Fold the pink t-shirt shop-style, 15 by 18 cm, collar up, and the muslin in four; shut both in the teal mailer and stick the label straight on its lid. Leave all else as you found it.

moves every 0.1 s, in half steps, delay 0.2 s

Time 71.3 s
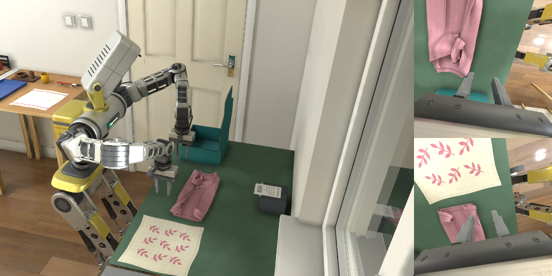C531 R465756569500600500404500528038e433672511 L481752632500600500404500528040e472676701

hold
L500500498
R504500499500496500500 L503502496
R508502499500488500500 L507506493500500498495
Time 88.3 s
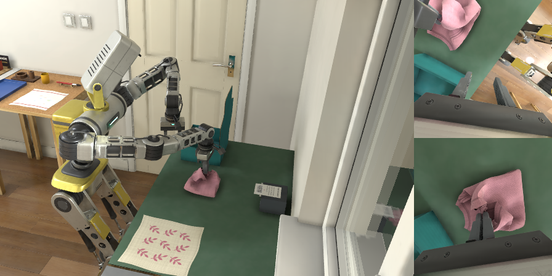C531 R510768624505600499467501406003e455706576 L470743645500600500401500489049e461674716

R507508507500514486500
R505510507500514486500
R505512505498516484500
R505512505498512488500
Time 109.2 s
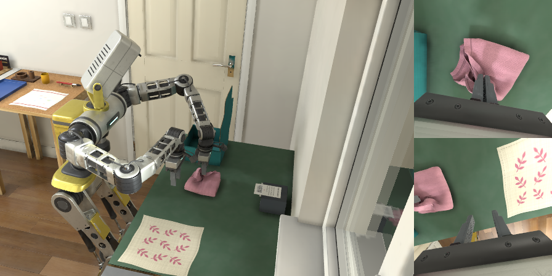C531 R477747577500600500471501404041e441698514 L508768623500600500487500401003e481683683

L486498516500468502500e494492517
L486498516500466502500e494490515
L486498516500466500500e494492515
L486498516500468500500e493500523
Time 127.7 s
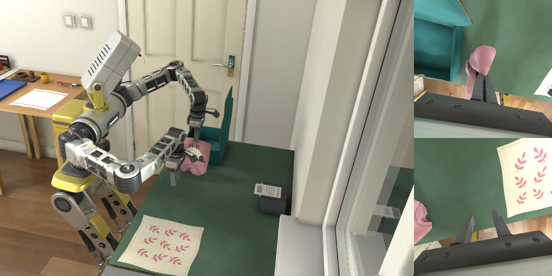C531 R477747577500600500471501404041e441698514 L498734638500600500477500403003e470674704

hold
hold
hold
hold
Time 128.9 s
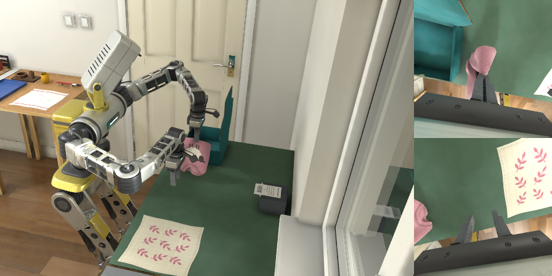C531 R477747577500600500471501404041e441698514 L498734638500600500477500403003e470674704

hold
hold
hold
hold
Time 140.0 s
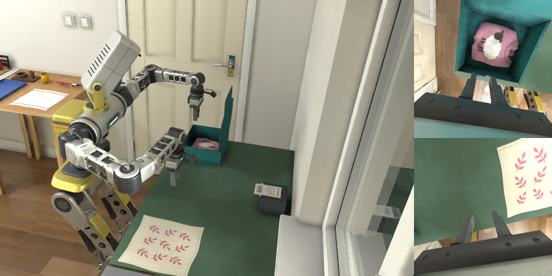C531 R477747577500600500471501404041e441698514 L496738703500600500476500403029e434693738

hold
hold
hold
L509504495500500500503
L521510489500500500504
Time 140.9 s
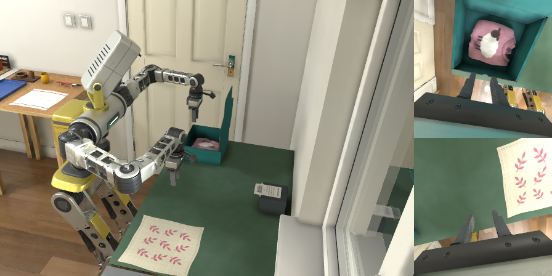C531 R477747577500600500471500404041e441698514 L496740700500600500476500403033e435693737

L547540476e547482474
L542542478500500500504e543490474
L534548481e534500479
L526550484e528504482
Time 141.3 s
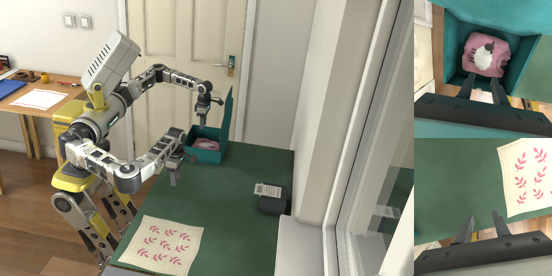C531 R477747577500600500471500404041e441698514 L507747694500600500476500403036e446689732

L521556487500500498500e526506482
L517562488e524506483
L513566490
L507566495
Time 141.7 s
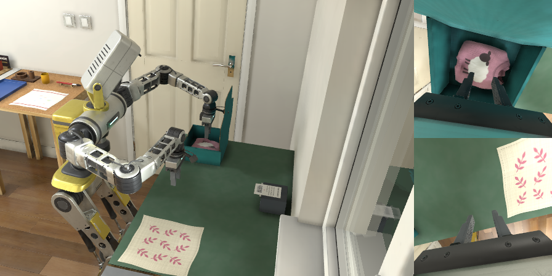C531 R477747577500600500471500404041e441698514 L513758690499600500476500403040e453689727

L502560498
L502550500
L500538500
L500526500
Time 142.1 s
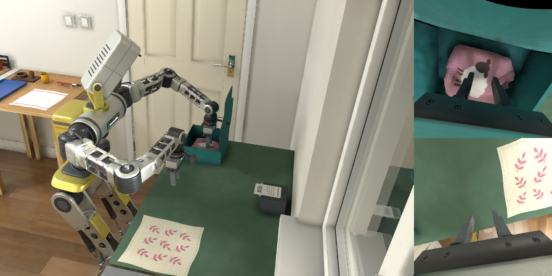C531 R477747577500600500471501404041e441698514 L515772689499600500477500403040e457692724

L500514500
hold
hold
L500492502
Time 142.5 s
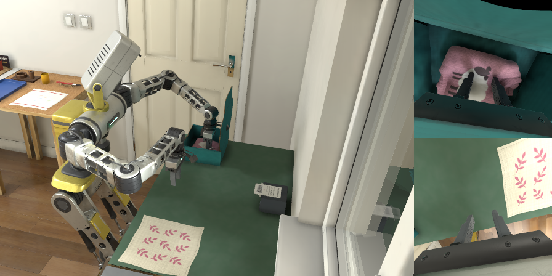C531 R477747577500600500471501404041e441698514 L515778689500600500476500403040e458694723

L500478502
L500460500
L498448500
L496436499
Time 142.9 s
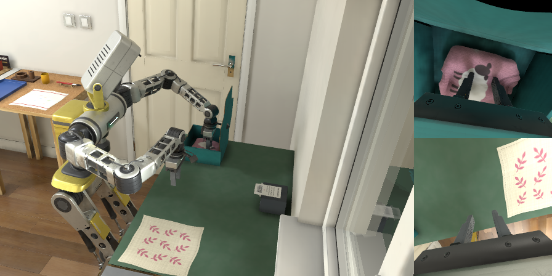C531 R477747577500600500471501404041e441698514 L515775689500600500476500403040e458694724

L489428493e481478513
L480424486e479474513
L469426480500500500500
L463440477
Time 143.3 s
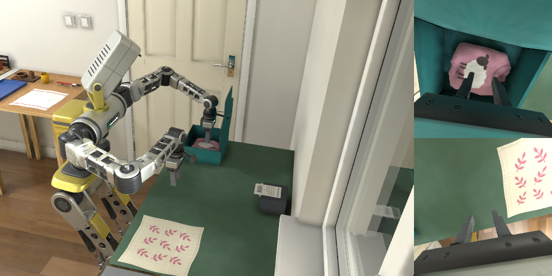C531 R477747577500600500471501404041e441698514 L513760688500600500476500403040e455690726

L460454473500502500497
L460468469500512500500
L459478467498522502500
L459484463498526502500
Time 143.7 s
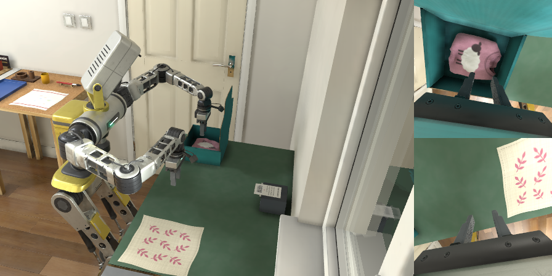C531 R477747577500600500471501404041e441698514 L505748683501600500475500403037e450687729

L456486459500526500495
L454488454500526500500
L453490452500526500500
L451490448500528500500
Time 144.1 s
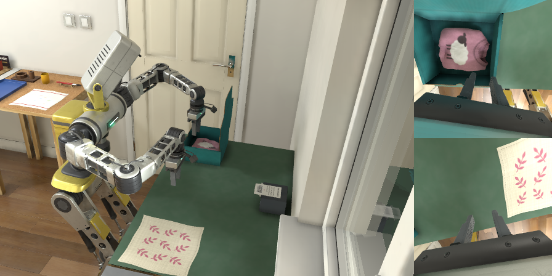C531 R477747577500600500471500404041e441698514 L496745675501600500457500410032e449687730

L446492443500528500495e516482486
L444494439500526502500
L443494437500526502500
L448496440498524500500
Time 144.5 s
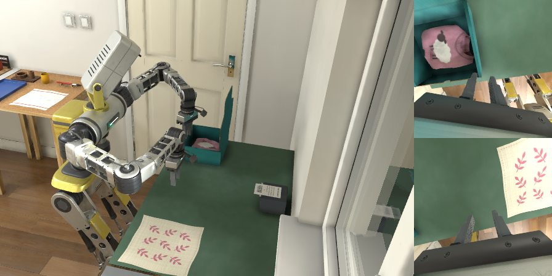C531 R477747577500600500471500404041e441698514 L485743663501600500440500420027e451685728

L453498446498520500497
L464500458500514502500
L476500469500510502500
L486500484498506500500
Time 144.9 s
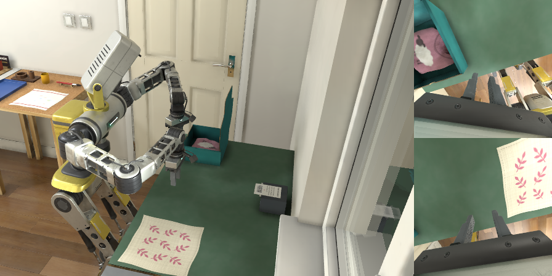C531 R477747577500600500471500404041e441698514 L474742651500600500427500431024e457681722

hold
hold
hold
hold
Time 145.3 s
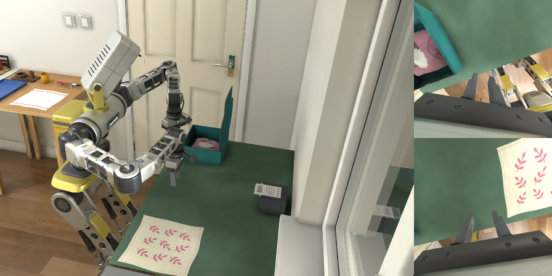C531 R477747577500600500471500404041e441698514 L471742648500600499425500434024e460680719

hold
R495500491500504500500 L497500490500502500500
R489500479500510500497 L495502478500506500500
R483500466500518502500 L491502463502512500500e528480466
R478502456498524502500 L488504451500516500500e534478451
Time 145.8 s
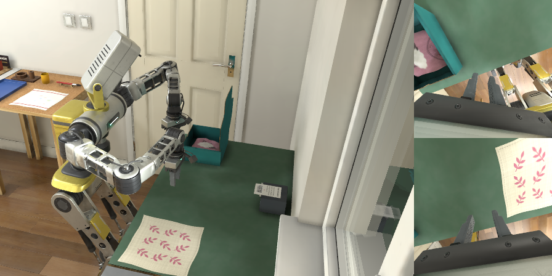C531 R477747576500600500469500405041e441698514 L471742647500600499424500435024e461680719

R471502447498530500500 L484506442500520500500
R468504442500534500496 L481510436500520500503
R468504438500534500500 L481510432500522500500
R466506438500534500500 L483512432500522500500
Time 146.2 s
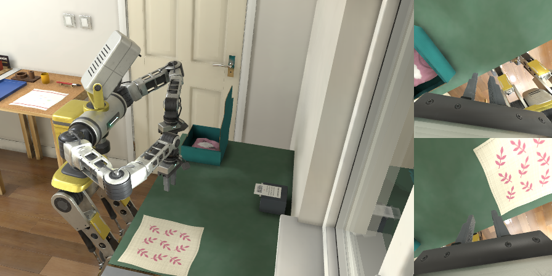C531 R471747566500600500452500413034e434698506 L468743636500600500416500445024e468676709

R466508440500534500500 L483512432500522500500
R468510440500536502496 L483514432500522500500e528496422
R468510440498536502500 L483516432500522500500e524500420
R466510442498534500500 L481516432500522500500e520506423
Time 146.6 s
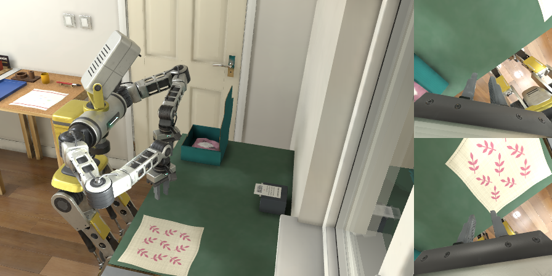C531 R464749553500600500431500428030e422699497 L464746621500600500409500459027e476675692

R466510444500534500500 L483516432498522500500e514506423
R466510442500534500500 L483518432498522500500
R466512440500534500500 L483518432500522500500
R464514440500534500500 L483518430500522500500
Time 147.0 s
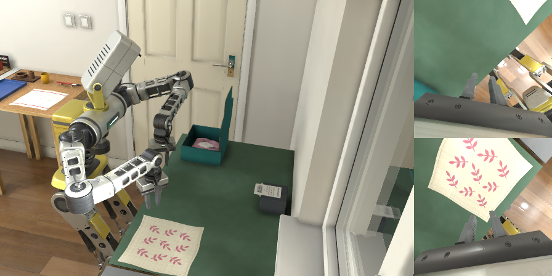C531 R457751540500600500414500448030e408699490 L460749606500600500403500475027e480675675

R462516438500534500500 L482520426500522500500
R459518437498534500500 L482522422498522500500
R459520437498534500500 L481524420498520500500e488518421
R459524437500534502500 L482526422500520500500
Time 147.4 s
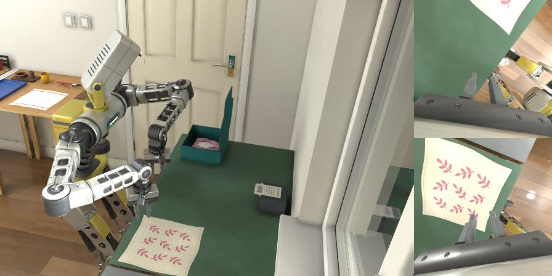C531 R449754527500600500404500472030e392699486 L456754591500600501400500491027e481679658

R462528440500534500500 L484530423500522500500
R464530444500534500500 L484532427498522500500
R469532452500534500500 L486534437498522498500
R474536457500534500500 L487538445500520498500
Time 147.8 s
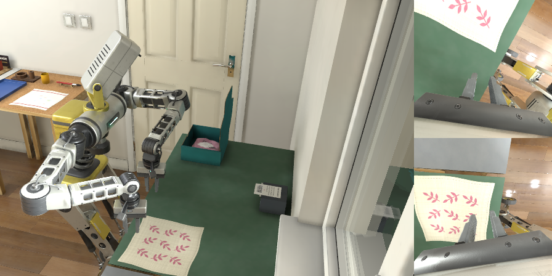C531 R440759514500600500400500497030e376698485 L452760574499600501400499507027e477684641

R482542468498528500500 L490544457500518500500
R489546477498522500500 L492548467498514500500
R492550485500512500500 L495552476e487528476
R494552489e500500500 L496552484e485526480
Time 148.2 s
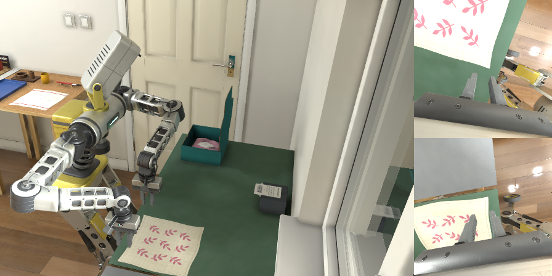C531 R435768506499600500402499520030e368697487 L450768563500600501402500521027e472692629

R497546494500500500500e510508499 L499544490e490524485
R500534498 L499534496500500500500
R502516500 L500518498
hold
